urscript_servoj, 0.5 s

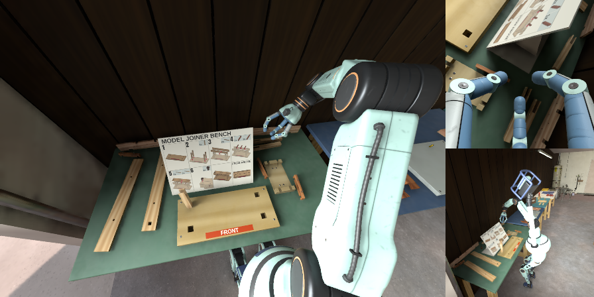R joints 26 35 79 33 85 -40, 480 -104 215, -11 61 -79, 99 7 -9, 40, tips 0 -28 146, 24 14 147, -24 14 146. Torso joints 267. Base. Head -10 52. Camera 47 197 709, 61 -11 -79, -17 -99 0
servoj([0.4601, 0.6119, 1.3813, 0.5775, 1.4907, -0.6990])
rq_move(183)
set_thumb([0.000, -0.028, 0.146])
set_index([0.024, 0.014, 0.147])
set_middle([-0.024, 0.014, 0.146])
set_torso([0.267])
set_base([0.000, 0.000, 0.0000])
set_head([-0.1730, 0.9059])

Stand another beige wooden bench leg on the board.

servoj([0.3535, 0.8575, 1.0163, 0.3066, 1.3657, -0.4615])
rq_move(182)
set_index([0.024, 0.014, 0.146])
set_middle([-0.025, 0.014, 0.146])
